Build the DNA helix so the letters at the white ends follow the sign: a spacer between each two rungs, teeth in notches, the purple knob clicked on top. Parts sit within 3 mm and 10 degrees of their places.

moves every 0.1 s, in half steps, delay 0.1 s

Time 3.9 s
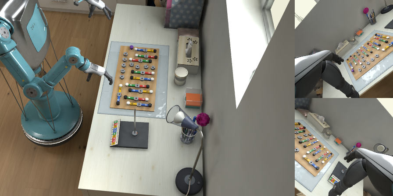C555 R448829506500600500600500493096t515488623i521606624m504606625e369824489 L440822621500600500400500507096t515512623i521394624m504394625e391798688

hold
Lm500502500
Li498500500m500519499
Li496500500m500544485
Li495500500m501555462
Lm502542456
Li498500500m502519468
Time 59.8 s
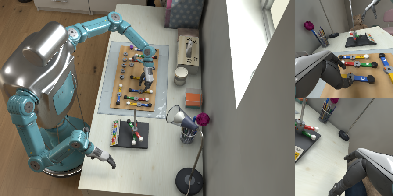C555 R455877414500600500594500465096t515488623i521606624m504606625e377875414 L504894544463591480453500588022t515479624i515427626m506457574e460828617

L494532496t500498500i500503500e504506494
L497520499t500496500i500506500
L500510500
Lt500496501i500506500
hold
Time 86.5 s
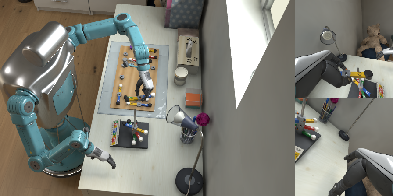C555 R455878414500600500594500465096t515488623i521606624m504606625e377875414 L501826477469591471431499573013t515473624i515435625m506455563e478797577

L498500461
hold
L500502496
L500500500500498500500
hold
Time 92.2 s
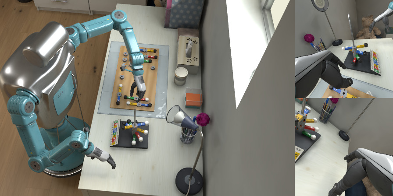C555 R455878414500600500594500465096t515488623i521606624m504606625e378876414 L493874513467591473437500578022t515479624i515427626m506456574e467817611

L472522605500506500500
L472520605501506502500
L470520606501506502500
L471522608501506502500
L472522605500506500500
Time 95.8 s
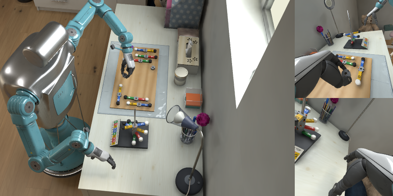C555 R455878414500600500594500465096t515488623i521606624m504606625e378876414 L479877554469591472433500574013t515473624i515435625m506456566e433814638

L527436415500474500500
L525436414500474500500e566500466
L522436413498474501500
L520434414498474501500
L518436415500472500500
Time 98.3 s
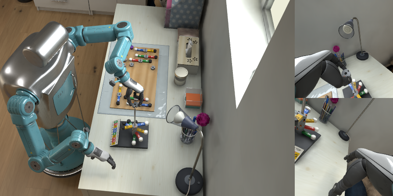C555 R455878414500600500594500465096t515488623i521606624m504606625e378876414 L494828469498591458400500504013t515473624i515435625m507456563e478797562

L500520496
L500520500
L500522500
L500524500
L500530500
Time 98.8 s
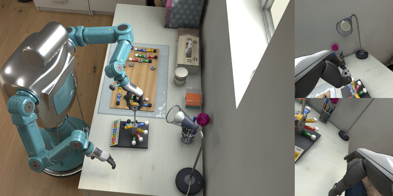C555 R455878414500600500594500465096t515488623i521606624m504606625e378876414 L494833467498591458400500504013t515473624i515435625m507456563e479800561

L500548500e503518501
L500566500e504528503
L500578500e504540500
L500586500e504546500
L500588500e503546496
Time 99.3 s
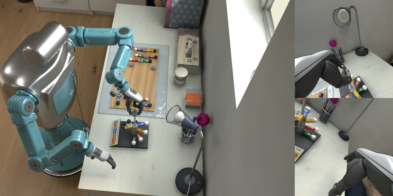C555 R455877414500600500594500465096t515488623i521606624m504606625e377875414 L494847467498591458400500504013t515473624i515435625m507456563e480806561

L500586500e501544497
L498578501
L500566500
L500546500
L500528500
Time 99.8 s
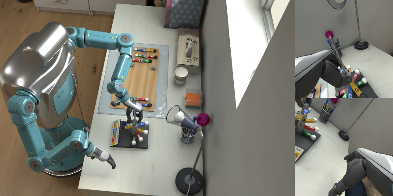C555 R455877414500600500594500465096t515488623i521606624m504606625e377876414 L494868467498591458400500504013t515473624i515435625m507456563e480818561

L500516500
L500512500
L500508500
hold
hold
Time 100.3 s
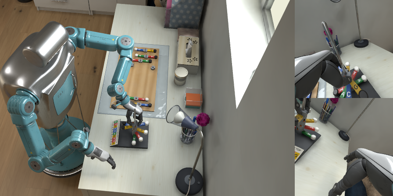C555 R455878414500600500594500465096t515488623i521606624m504606625e377876414 L494873467498591458400500504013t515473624i515435625m507456563e480821561

hold
Lt500490498i501509498
Lt500501500i500501500
Li500499500
Lt500501500i500499500
Lt500502500i500498500
Lt500502500i500498500
Lt500505500i500494500m500501504
Lt500503500i500496500m500500506
Lm500500506
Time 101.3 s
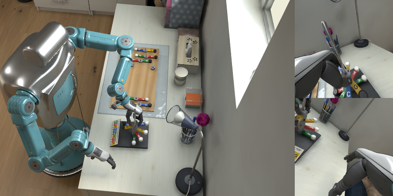C555 R455878414500600500594500465096t515488623i521606624m504606625e377876414 L494873467498591458400500504019t515477624i515430626m506456564e480821561

Lm500500506
L500490504m500500505
L501470511m500500502
L502456530500498500500m500500502e503470530
L503456556m500500502e502468555
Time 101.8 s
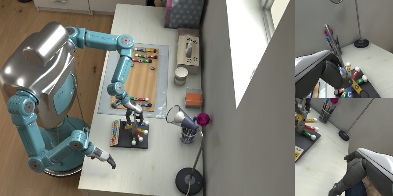C555 R455878414500600500594500465096t515488623i521606624m504606625e377876414 L494871468498591458400500504022t515479624i515427626m507457572e480820562

L509472582500494500500e500478578
L517490598500490500500e494492592
L521504606500484500500e488500593
L523510609500482500500e481502592
L524516613501480502500e474506593
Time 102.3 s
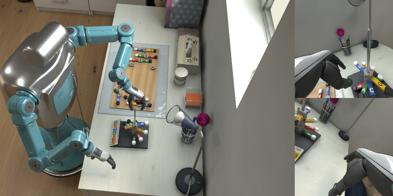C555 R455877414500600500594500465096t515488623i521606624m504606625e377876414 L498865489502590457400500497022t515479624i515427626m507457574e479815582

L525518615501478502500e467506592
L523518614502478499500e462506586
L522518612502480499500e456504586
L520518613500480500500e449504586
L520516613500478500500e443502584
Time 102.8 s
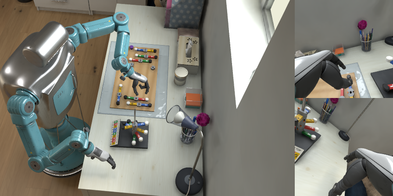C555 R455877414500600500594500465096t515488623i521606624m504606625e377876414 L504869519510591459402500478022t515479624i515427626m507457574e470817606

L516516615500478500500e439500575
L515516615501478502500
L515518615501478502500
L512518615502478499500
L509516614502478499500
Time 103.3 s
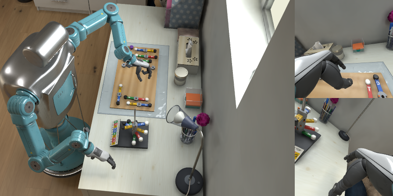C555 R455878414500600500594500465096t515488623i521606624m504606625e378876414 L509873549517590461408499460022t515479624i515427626m507457574e454817625

L506516615500478500500
L504516616500478500500
L501518615500480500500
L498516614500480500500
L495516616500478500500
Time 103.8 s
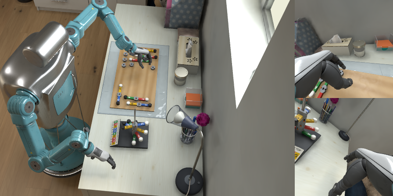C555 R455878414500600500594500465096t515488623i521606624m504606625e378876414 L511878579524590465418500443022t515479624i515427626m507457574e435816637

L490516616502478499500e436494520
L488518615502478499500e439494517
L489518613500478500500e445498511
L488518611501478502500
L490524605501480502500
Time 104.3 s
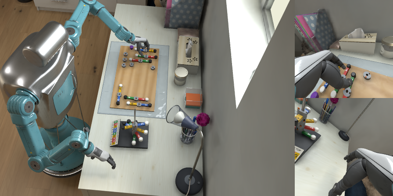C555 R455877414500600500594500465096t515488623i521606624m504606625e377876414 L509882609531590470430500428022t515479624i515427626m507457574e418813642

L492530597500482500500
L496540578500484500500
L501544548502490499500
L505534520502496499500
L503516505500498500500
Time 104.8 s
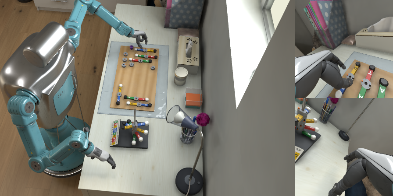C555 R455877414500600500594500465096t515488623i521606624m504606625e378876414 L507891631534591475441500419022t515479624i515427626m507457574e415813643

hold
hold
hold
L509516496
L513530491
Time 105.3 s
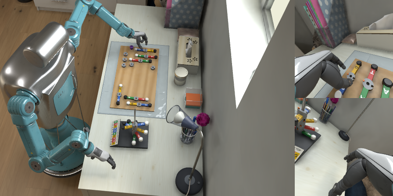C555 R455878414500600500594500465096t515488623i521606624m504606625e378876414 L508893632534591475442500418022t515479624i515427626m507457574e416814642

L513536491
L506532495t500498500i500504500
L501520497t500496500i500506500
L500510500t500496500i500506500
Lt500496500i500506499
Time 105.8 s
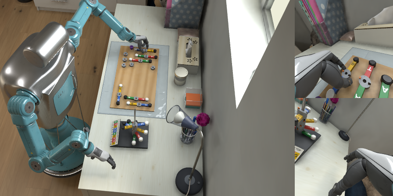C555 R455878414500600500594500465096t515488623i521606624m504606625e378876414 L510900630534591475442500418018t515477624i515431626m507457574e422816641

Lt500497500
Li501505499
Lt501490498i502512497m500500498
Lt501483495i503518494m500500497
L500488500t502481495i503519494m500500497
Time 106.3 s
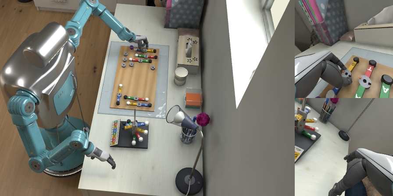C555 R455878414500600500594500465096t515488623i521606624m504606625e378876414 L510901630534591475442500418014t515475624i515435625m507457573e423816641

L500468500t502480495m500500497
L500446491500502500500m500500497
L498432479500508500500m500500497
L498430459500518500500m500500497
L497438435500530500500e473494504
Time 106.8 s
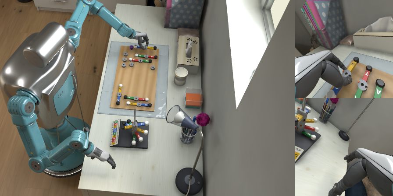C555 R455878414500600500594500465096t515488623i521606624m504606625e378876414 L510889627533591474439500421013t516474624i516435625m507457568e418814642

L496446415500536500500m500500497
L496452406500540500500
L495456404500540500500i503519494m500500497
L497456403500540500500
L495456404498540501500
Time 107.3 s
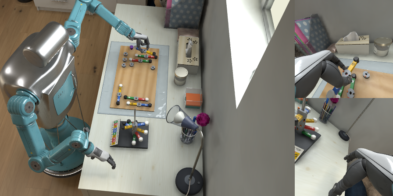C555 R455878414500600500594500465096t515488623i521606624m504606625e378876414 L508876604523591465417500445013t516474624i516435625m507457564e415812643

L495456404498540501500m500499499
L496456406499540498500
L498456405500540500500
L497456403498540501500
L497454403498540501500
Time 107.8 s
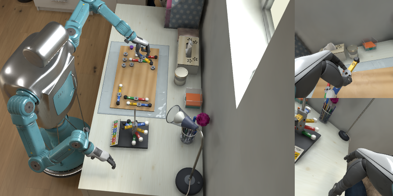C555 R455878414500600500594500465096t515488623i521606624m504606625e378876414 L506864579509591459403500478014t516474624i516435625m507456563e421811641

L495454404500540500500
L495456404500540500500
L497456403498540501500
L498454405497540499500
L497454403499540498500e573502462
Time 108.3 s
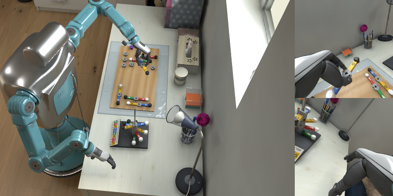C555 R455878414500600500594500465096t515488623i521606624m504606625e378876414 L505852554494591458401500514014t516474624i516435625m507456563e436813637

L497456403500540500500e575494454
L497456403500540500500e575490448
L495456404500538500500
L494456402498538501500
L496454402498540501500
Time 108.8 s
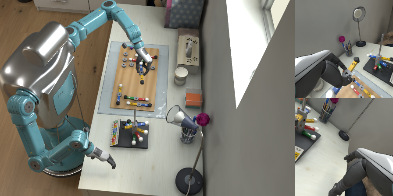C555 R455878414500600500594500465096t515488623i521606624m504606625e377875414 L503841529480591463412500547014t516474624i516435625m507456563e455812624

L496456402499540498500
L495458400499538498500t503481494e562482409
L496462397500538500500e557482403
L494466394500538500500e551482395
L493472392498536501500e542486390
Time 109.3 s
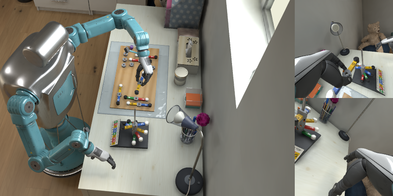C555 R455878414500600500594500465096t515488623i521606624m504606625e378876414 L501830503468591473434500575013t517474624i516435626m507456563e472809602

L493480392497534499500e532488388
L494488394499532498500
L494494394499530498500
L494498407500524500500
L497502430500518500500
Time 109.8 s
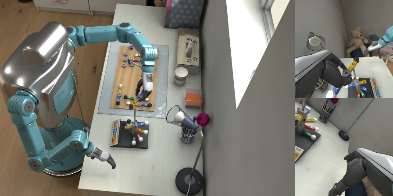C555 R455878414500600500594500465096t515488623i521606624m504606625e377875414 L499826476461591483460500591013t517474624i516435626m507456563e480806572

L498500459499510498500
L498500483
hold
hold
hold
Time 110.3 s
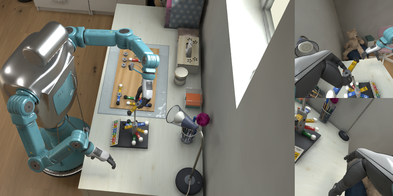C555 R455877414500600500594500465096t515488623i521606624m504606625e377875414 L499826469461591485466500594013t517474624i516435626m507456563e480806559

L491508495
L483514493501502502500
L481520494
L486522494
L492522497
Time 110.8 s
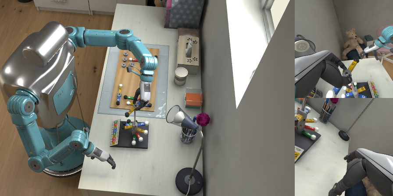C555 R455878414500600500594500465096t515488623i521606624m504606625e377875414 L496829467460591486466500594013t517474624i516435626m507456563e480807560

L497522499
L500522500
L500522500
L500530500e501510506
L501542502e502516508
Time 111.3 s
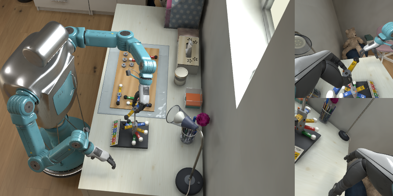C555 R455878414500600500594500465096t515488623i521606624m504606625e377875414 L495835467460591486466500594013t517474624i516435626m507456563e480810561

L501562502e502530508
L500580500e500542509
L500590500e499546507
L502590499e496548506
L500584500e496544502
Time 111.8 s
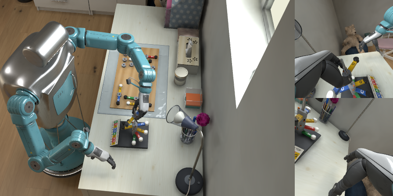C555 R455878414500600500594500465096t515488623i521606624m504606625e377876414 L495854467460591486466500594013t517474624i516435626m507456563e480819563

L500574500e496538500
L500554500e496526500
L500534500
L500520500
L500514500
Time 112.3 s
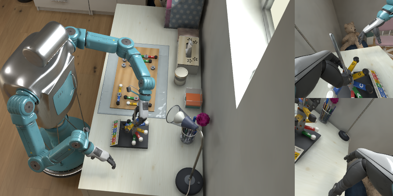C555 R455877414500600500594500465096t515488623i521606624m504606625e377875414 L495868467460591486466500594013t517474624i516435626m507456563e479827563

L500508500
hold
hold
Lt500491498i500510497
Lt500501500i500501500
Li500499500
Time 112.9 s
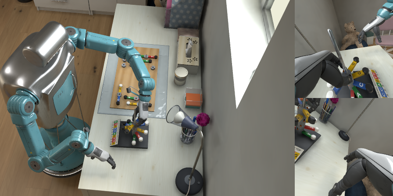C555 R455878414500600500594500465096t515488623i521606624m504606625e377875414 L495870467460591486466500594014t517474624i516435626m507456563e479828563

Lt500501500i501498500
Lt500501500i500498500
Lt500502500i500497500
Lt499505500i500494500m500501504
Lt499503500m500500506
Lt499501500i499497500m500500506
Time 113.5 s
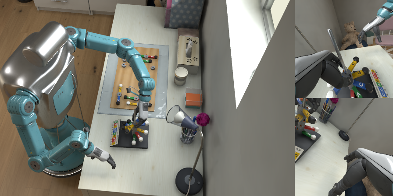C555 R455878414500600500594500465096t515488623i521606624m504606625e377875414 L495870467460591486466500594020t517478624i516430626m507456564e479828563

Lm499500506
L504490500m499500505
L511470504t499500500m500500504
L526458512m500500502
L545458524
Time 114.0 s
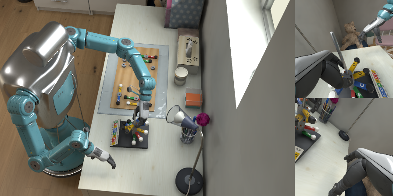C555 R455878414500600500594500465096t515488623i521606624m504606625e377875414 L496867467460591486466500594022t516479624i515427626m506456573e479827563

L554472547500496500500m500500501
L547492573500490500500
L534508597500486500500e497502589
L524518608500482500500e491504605
L519520611500482500500e481506607
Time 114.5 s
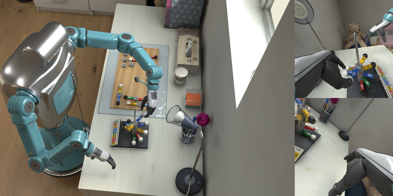C555 R455878414500600500594500465096t515488623i521606624m504606625e377876414 L507862482461591483461500592022t515479624i515427626m506456574e479825573

L516522610500482500500e473508600
L516520610500482500500e468504594
L515522611500482500500e464504589
L516524610501482502500e459500585
L516522610501482502500
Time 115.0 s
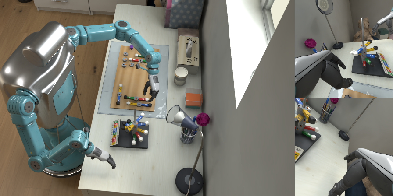C555 R455878414500600500594500465096t515488623i521606624m504606625e377875414 L512868510465591477446501584022t515479624i515427626m506456574e472826599

L516522610500482500500
L515522611500482500500
L515522611500482500500
L516522610500482500500
L516520610500482500500
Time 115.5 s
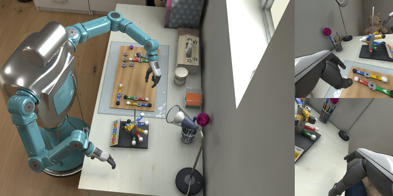C555 R455878414500600500594500465096t515488623i521606624m504606625e377876414 L516873539469591471433501574022t515479624i515427626m506456574e461826617

L516522610501480502500
L516522610501480502500
L516522610502482499500
L516522610502482499500
L515524607500482500500
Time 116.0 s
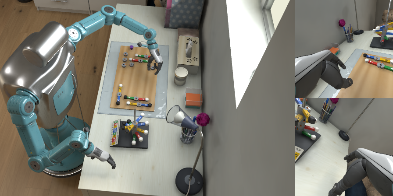C555 R455878414500600500594500465096t515488623i521606624m504606625e377876414 L521879568474591466421500561022t515479624i515427626m506456574e450824627

L513532598500484500500
L511540590500484500500
L507546568500488500500
L502548539500492500500e503506496
L500538513503496501500
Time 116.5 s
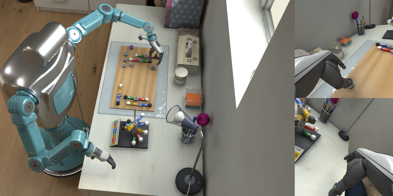C555 R455878414500600500594500465096t515488623i521606624m504606625e377876414 L524888592479590462413501549022t515479624i515427626m506456574e446824630

L502516504
L500504500
hold
hold
L496514493
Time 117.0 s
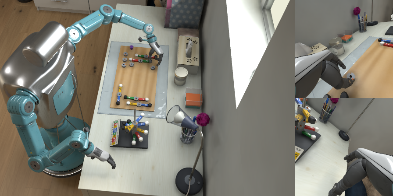C555 R455878414500600500594500465096t515488623i521606624m504606625e377875414 L524893594480591463412500548022t515479624i515427626m506456574e447825629

L493530486
L493536486
L496532493t500498500i500504499
L499520498t500495500i500506499
L500510500i500506500
